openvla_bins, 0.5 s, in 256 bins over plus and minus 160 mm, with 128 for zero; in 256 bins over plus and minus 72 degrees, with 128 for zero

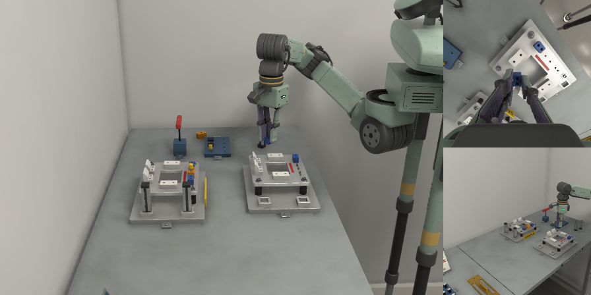R 133 -36 1393, 1 91 41, 72 28 -63, 15. Base. Camera 669, -1 -92 -40

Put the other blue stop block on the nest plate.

160 144 99 127 95 113 0 128 128 128
